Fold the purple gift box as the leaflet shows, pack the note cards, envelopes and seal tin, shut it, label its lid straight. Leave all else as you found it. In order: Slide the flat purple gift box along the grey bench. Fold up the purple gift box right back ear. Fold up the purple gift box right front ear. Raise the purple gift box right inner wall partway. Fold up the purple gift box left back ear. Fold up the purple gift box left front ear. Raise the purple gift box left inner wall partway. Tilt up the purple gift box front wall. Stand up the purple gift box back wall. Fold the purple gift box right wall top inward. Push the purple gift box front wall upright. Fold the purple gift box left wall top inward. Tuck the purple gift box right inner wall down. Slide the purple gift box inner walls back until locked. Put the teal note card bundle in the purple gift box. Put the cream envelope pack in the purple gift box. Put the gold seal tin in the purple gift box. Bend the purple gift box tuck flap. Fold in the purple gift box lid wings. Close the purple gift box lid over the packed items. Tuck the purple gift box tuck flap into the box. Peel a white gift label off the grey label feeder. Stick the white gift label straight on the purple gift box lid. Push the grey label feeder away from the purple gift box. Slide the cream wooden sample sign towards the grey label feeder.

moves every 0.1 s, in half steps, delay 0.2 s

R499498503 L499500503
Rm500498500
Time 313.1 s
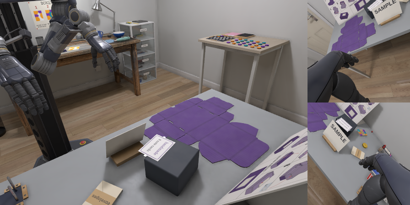C530 R407566374500600500583500445096t515488623i521606624m504606625r487607622l472604602e327566385 L438573464500600500417500556096t515512623i521394624m504394625r487393622l472396602e361572482

Ri498500500m500481499r500489501l500498501
Ri496500500m500456485r500458494l502476507
Ri495500500m502444462r502436467l506446496
Rm502457456r503448447l507438468
Ri498500500m502481468r502475456l504461454
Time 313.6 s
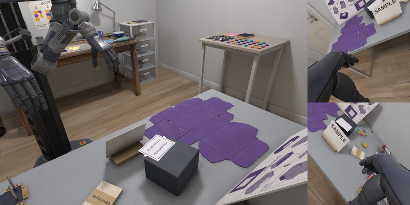C530 R407566374500600500583500445081t515488623i518606624m504563610r488564615l474579609e327566385 L438573464500600500417500556096t515512623i521394624m504394625r487393622l472396602e361572482

Rr501496478l502488462
Rm500499494
Rt500501500i499499500m500500495r500501495l501500494 Lt500499500i500501500m500501500r500501500
Rt500509501i499491501 Lt500491501i500509501m500509500r500509500l500507504
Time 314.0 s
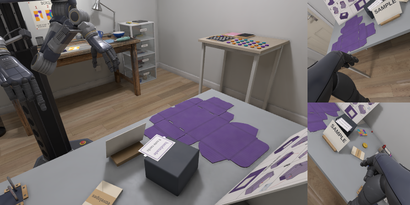C530 R407566374500600500583500445072t515488623i516605624m506544579r490539571l478539563e327566385 L438573464500600500417500556096t515512623i521394624m504394625r487393622l472396602e361572482

Rt500512501i500489501 Lt500489501i500513501m500512500r500512500l500509505
Rt500514499i500485496 Lt500485501i500514501m500512500r500512500l501509504
Rt500512494i500487490 Lt500487500i500512500m500512500r500512500l501510504
Rt500513487i501485483 Lt500487500i500512500m500512500r500512500l500508503
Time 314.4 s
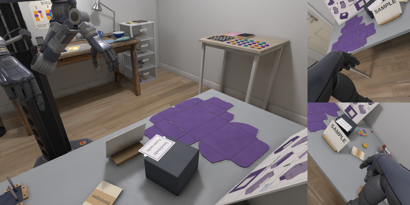C530 R407566374500600500583500445054t515500624i515593625m506544574r490540567l479539560e327566385 L438573464500600500417500556080t515501624i521407625m504405625r488405622l472404607e361572482

Rt501512484i501492488 Lt500494500i500509500m500512500r500511500l500510502
Rt500505491i501496493 Lt500494500i500505500m500505500r500505500l500506501
Rt499502496i499501500 Lt500499500i500501500m500499500r500504500l500505500
Rt499505499i500495499m500500499r500500498l500500499 Lt500488499i500505499m500501499r500502500
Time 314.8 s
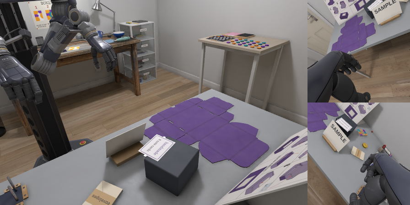C530 R407566374500600500583500445032t516514610i516578609m506544574r490540567l479539560e327566385 L438573464500600500417500556057t515490624i521419626m504418625r488417622l472415610e361572482

Rt500502499i499500500m501500500r500500499l500501500 Lt500498500i500501500m500502500
Rt501507499i501494498m500500498r500500498l500500499 Lt500490499i500506499m500505499
Rt501499498i500502499m500500501r500500501l500500501 Lt500504500i500498500m500501500
Ri500501499
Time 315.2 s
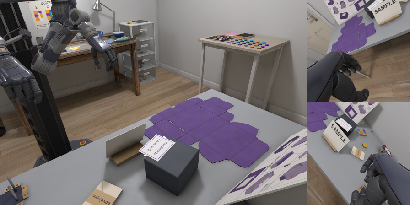C530 R407566374500600500583500445027t516518608i516576608m506544574r490540565l479539559e327566385 L438573464500600500417500556047t515483624i521422625m504419625r488419622l472418610e361572482

Rm500500501r500500501 Lm500499501
hold
hold
hold
hold
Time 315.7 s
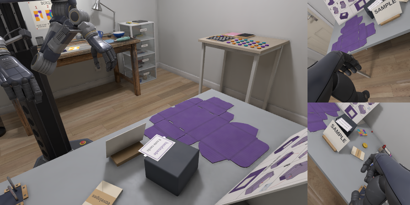C530 R407566374500600500583500445029t516516607i516577607m506544574r490540566l479539560e327566385 L438573464500600500417500556052t515486624i521420625m504419626r488419622l472418610e361572482

R500498504 L500498504
hold
R500496504 L500498504
hold
R500498504
hold
B501502499
B504509495
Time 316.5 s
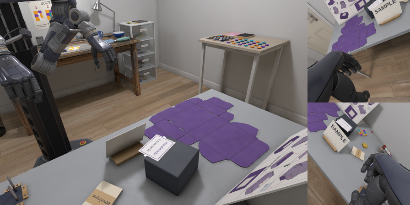C530 R407566374500600500583500445029t516516607i516577607m506544574r490540566l479539560e327566385 L438573464500600500417500556052t515486624i521420625m504419626r488419622l472418610e361572482

B507518490
B511528486
B515536482
R502498506 B518543478
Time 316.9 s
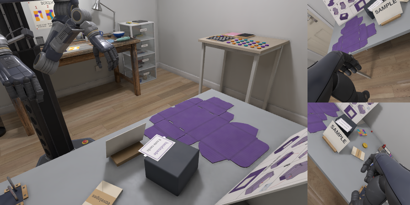C530 R410566376500600501582500442029t516516607i516577607m506544574r490540566l479539560e331566389 L443573465500600501418500558052t515486624i521420625m504419626r488419622l472418610e367572485

B520549474
B523554471
B525558469
B526560468
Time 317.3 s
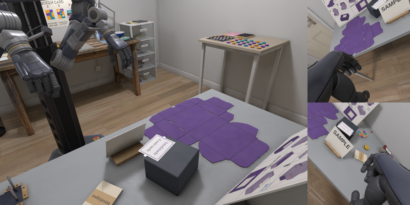C530 R420566384500600500577500436029t516516607i516577607m506544574r490540566l479539560e341566402 L460573470500600500423500564052t515486624i521420625m504419626r488419622l472418610e385572495

B526562468
B526562468
B526561468
B525558469
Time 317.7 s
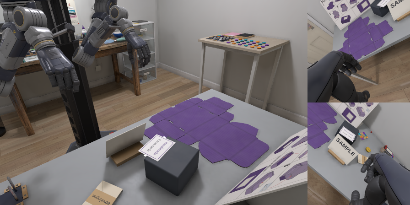C530 R432566391500600500571500430029t516516607i516577607m506544574r490540566l479539560e353566414 L479573473500600500429500570052t515486624i521420625m504419626r488419622l472418610e403572504

B523554471
B521549474
B518544477
B515537481
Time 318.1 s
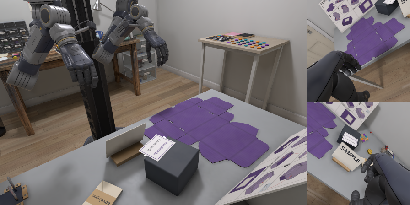C530 R446566398500600500564500423029t516516607i516577607m506544574r490540566l479539560e372566431 L502573475500600500436500577052t515486624i521420625m504419626r488419622l472418610e432572514

B512528485
B508519489
B504511494
L494498500
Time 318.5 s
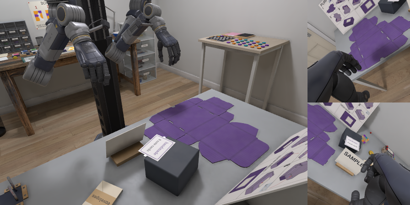C530 R453566400500600500560500420029t516516607i516577607m506544574r490540566l479539560e379566436 L512573475500600500440500580052t515486624i521420625m504419626r488419622l472418610e443572517

hold
hold
hold
hold
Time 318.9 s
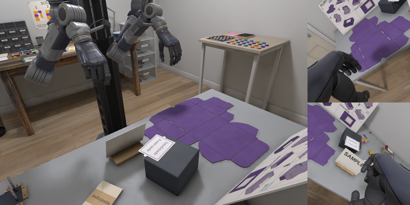C530 R452566400500600500560500420029t516516607i516577607m506544574r490540566l479539560e381566437 L512573475500600500440500580052t515486624i521420625m504419626r488419622l472418610e445572517

hold
hold
hold
hold
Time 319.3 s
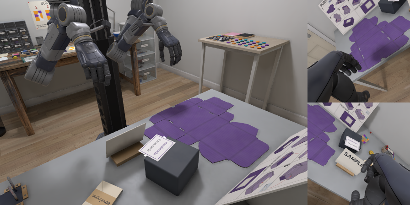C530 R453566400500600500560500420029t516516607i516577607m506544574r490540566l479539560e381566437 L512573475500600500440500580052t515486624i521420625m504419626r488419622l472418610e445572517

L502498499
L503494492497502499500
L508490482494506496500
L510484472489508494500e515502490
L512476461486510493500e522504485
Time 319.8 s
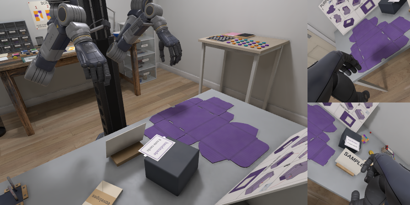C530 R453566400500600500560500420029t516516607i516577607m506544574r490540566l479539560e381566437 L513572473501600499441501581052t515486624i521420625m504419626r488419622l472418610e446571516

L516470450484514492500e527502481
L519464440480516489500e530500479
L521456435480518487500e535500475
L522450431477518486500e543500474
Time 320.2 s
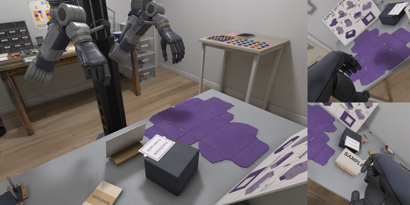C530 R453566400500600500560500420029t516516607i516577607m506544574r490540566l479539560e381566437 L516568464505599490448511585052t515486624i521420625m504419626r488419622l472418610e450571513

L524444426474520483500e548502474
L525440423471522482500e555502476
L525436423471522482500e562500477
L526434425471524482500e567500479
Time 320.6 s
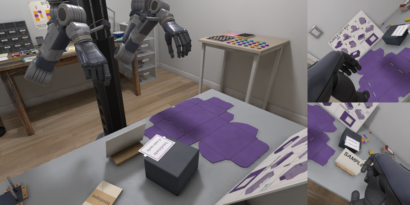C530 R453566400500600500560500420029t516516607i516577607m506544574r490540566l479539560e381566437 L521555445515594470465534588052t515486624i521420625m504419626r488419622l472418610e462571506

L525434429473524481500e573500483
L527438435473522481500e577500488
L530444440474522483500e580502495
L532452446475522486500e585500502
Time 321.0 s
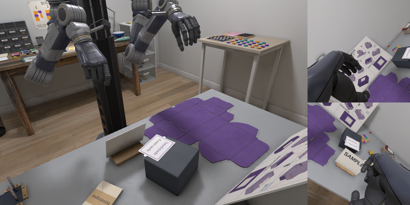C530 R453566400500600500560500420029t516516607i516577607m506544574r490540566l479539560e381566437 L526543429520585452484552584052t515486624i521420625m504419626r488419622l472418610e473571503

L538460454478520487500e587500508
L543472463479516491500e588500514
L546480469483516494500e587498523
L545488473486516497500e589492527
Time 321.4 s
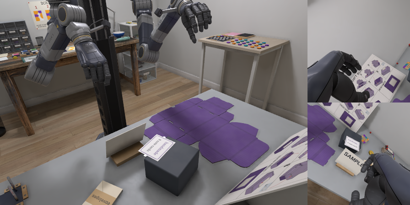C530 R453566400500600500560500420029t516516607i516577607m506544574r490540566l479539560e381566437 L535531415520572433506567574052t515486624i521420625m504419626r488419622l472418610e496570503

L543496478489516500500e588488531
L537506480494518502500e587482534
L528510484499518503500e583474533
L523518488506518504500e576468534
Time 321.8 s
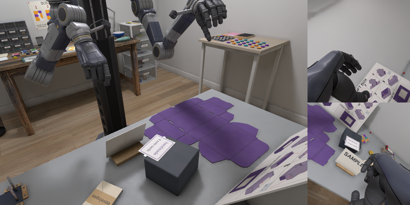C530 R453566400500600500560500420029t516516607i516577607m506544574r490540566l479539560e381566437 L544529408512566426515573567052t515486624i521420625m504419626r488419622l472418610e516568509

L522524495509516505500e571464532
L528528504510514504500e565462532
L535534512513510505500e561460533
L546536518516506507500e555460534
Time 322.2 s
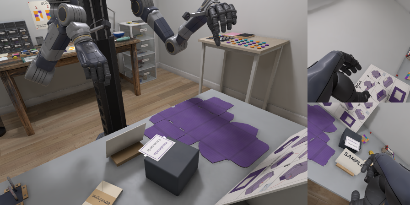C530 R453566400500600500560500420029t516516607i516577607m506544574r490540566l479539560e381566438 L549533406502569427521571568052t515486624i521420625m504419626r488419622l472418610e528562515

L553538524516502507500e548462534
L557536529514500507500e542462535
L561532533512496508500e536464535
L563530537511494506500e531468533
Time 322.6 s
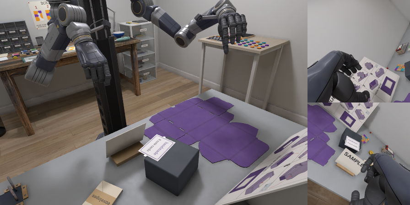C530 R453566401500600500560500420029t516516607i516577607m506544574r490540566l479539560e381566437 L560543410495577437521563575052t515486624i521420625m504419626r488419622l472418610e542552525

L559528539509492505500e527474528
L554522536509492505500e521476526
L548516532509492505500e516476519
L539514527506494504500e512480514
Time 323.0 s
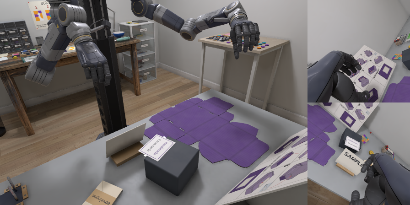C530 R453566401500600500560500420029t516516607i516577607m506544574r490540566l479539560e381566437 L573550418494582443514558581052t515486624i521420625m504419626r488419622l472418610e548546533

L528510521503496503500e509484511
L517506515503496501500
L507500508
hold
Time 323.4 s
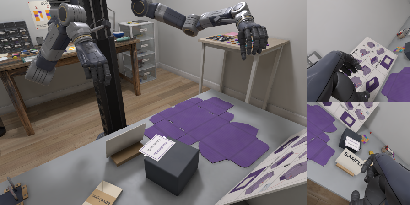C530 R453566401500600500560500420029t516516607i516577607m506544574r490540566l479539560e381566437 L581553423494584446509555583052t515486624i521420625m504419626r488419622l472418610e550544536

L496498502
hold
hold
hold
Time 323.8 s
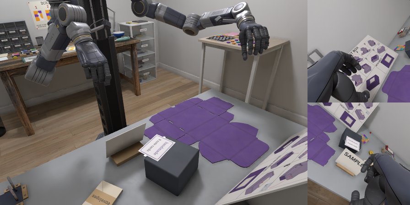C530 R453566401500600500560500420029t516516607i516577607m506544574r490540566l479539560e381566437 L582553423494584446509554584052t515486624i521420625m504419626r488419622l472418610e551543536

hold
L496498502
hold
L496498502
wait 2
R536496488491490499500
R572492475483480500500
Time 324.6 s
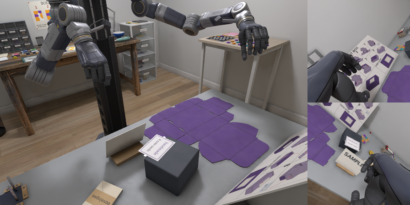C530 R453566401500600500560500420029t516516607i516577607m506544574r490540566l479539560e381566437 L582553423494584446509554584052t515486624i521420625m504419626r488419622l472418610e551543536

R585490470479476502500
R585490470478476500500
R583490471478476498500
R582488469478476498500e539472478
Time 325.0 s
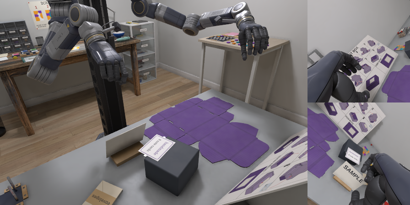C530 R468564395500599489571492430029t516516607i516577607m506544574r490540566l479539560e387563433 L582553423494584446508554584052t515486624i521420625m504419626r488419622l472418610e551543536

R583490471478474500500
R583490471478474500500
R585490470480476498500
R584490468480476498500
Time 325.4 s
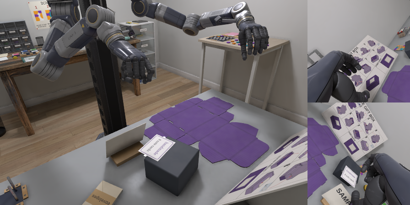C530 R486562387503596474582483446029t516516607i516577607m506544574r490540566l479539560e395557429 L582553423495584446509554584052t515486624i521420625m504419626r488419622l472418610e551543536

R582490469478476498500
R582490469478476498500
R582490469478476500500e551466492
R575492472480476499500e549464493
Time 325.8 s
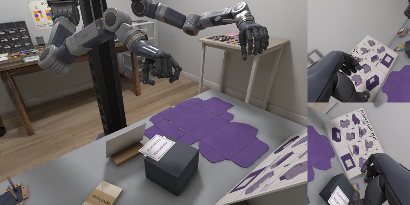C530 R505561380509591461590476465029t516516607i516577607m506544574r490540566l479539560e406552426 L582553423494584446509554584052t515486624i521420625m504419626r488419622l472418610e551543536

R544492482487486499500
R515496494
hold
R496498502499498498500
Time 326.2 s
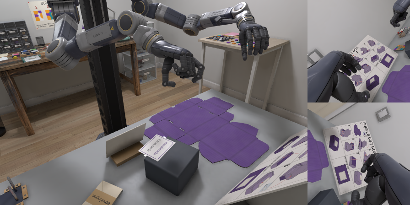C530 R518559374514587452594473480029t516516607i516577607m506544574r490540566l479539560e415545425 L582554423494584446508554584052t515486624i521420625m504419626r488419622l472418610e551543537

hold
hold
hold
hold
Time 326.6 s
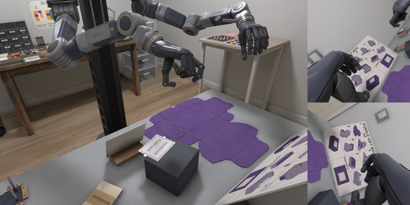C530 R518559374515586452594473481029t516516607i516577607m506544574r490540566l479539560e415545425 L582553423494584446509554584052t515486624i521420625m504419626r488419622l472418610e551543537

R496498502
R494500500
hold
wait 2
R499502503 L496502502
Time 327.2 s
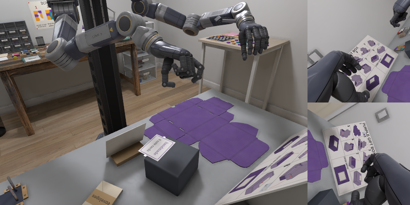C530 R518559374515586452594473481029t516516607i516577607m506544574r490540566l479539560e415546425 L582553423494584446509554584052t515486624i521420625m504419626r488419622l472418610e551543537

R499510503e504512500 L496510502e500512496
R498524501e504526500 L499524503e500526496
R498538501e504538500 L499538503e500538494
R498548501e503544503 L498546501e498544494
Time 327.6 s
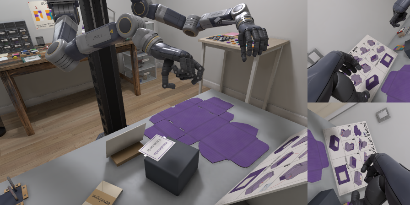C530 R518562374515586452594473480029t516516607i516577607m506544574r490540566l479539560e415549425 L582557424494584446509554584052t515486624i521420625m504419626r488419622l472418610e551547537

R498550501e503546503 L496550502e498546494
R496546502e503544501 L496546502e498544494
R497542503e503542501 L496542502e498542494
R497538503e503540501 L496538502e500538494
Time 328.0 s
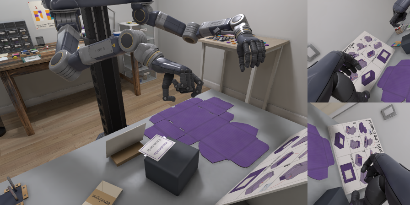C530 R518572374515586452594473481029t516516607i516577607m506544574r490540566l479539560e415556425 L582566423494584446509554584052t515486624i521420625m504419626r488419622l472418610e550554537

R498536501e504538500 L498536501e500536494
R498538501e504538500 L499538503e500538494
R498538501e504538500 L496536502e500538496
R499538503e502538499 L496538502e500538496
